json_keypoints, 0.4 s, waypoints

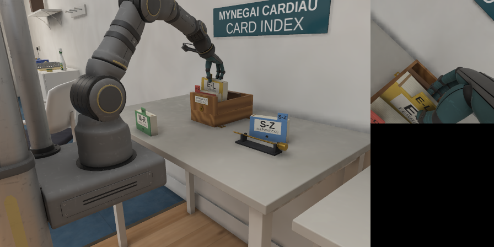R 598 185 173, 1 8 -100, 100 0 1, 25, tips 13 20 104, 18 58 105, 4 58 105. Base. Camera -162 -651 344, 56 77 -30, 80 -60 -4
{"arm": {"points": [596.6, 174.8, 292.1, 575.3, 184.8, 172.2, 620.7, 184.9, 172.8], "thumb": [12.8, 19.9, 104.1], "index": [18.0, 57.6, 105.0], "middle": [3.7, 58.3, 104.9]}, "base": [0.0, 0.0, 0.000]}

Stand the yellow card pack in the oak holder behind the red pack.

{"arm": {"points": [594.7, 185.5, 266.0, 580.8, 187.8, 145.9, 611.5, 187.9, 146.3], "thumb": [13.8, 32.0, 101.3], "index": [17.6, 49.5, 103.0], "middle": [3.7, 54.5, 103.8]}, "base": [0.0, 0.1, 0.000]}
